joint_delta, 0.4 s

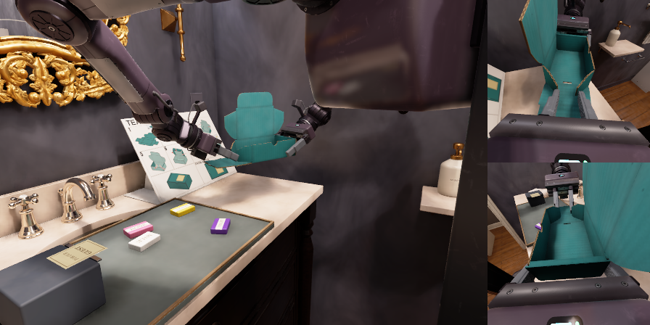R joints 77 44 -104 70 -31 52 -141, 560 -121 150, -6 86 -50, 100 7 0, 105. L joints 87 45 -123 86 -3 36 -115, 543 62 157, 7 -86 -50, -100 -8 0, 36. Torso joints 911. Base. Camera -221 409 344, 86 -44 -24, -46 -89 -3

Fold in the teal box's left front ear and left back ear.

R501497498498498504496494 L492469516499498473516501 B500500500
